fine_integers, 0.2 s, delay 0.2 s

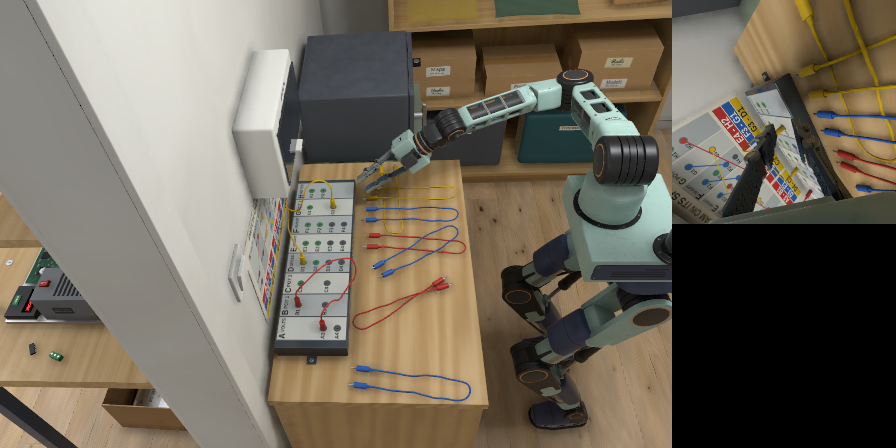R 604 -200 854, 79 13 -59, -61 19 -77, 28. Base. Camera 506 942 2005, 12 -65 -75, -99 -7 -10
60449,-19971,85411,-14998,17111,-6086,2779,0,0,0

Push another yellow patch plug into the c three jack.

59205,-20665,84412,-9866,19944,-3776,2780,-6,8,1
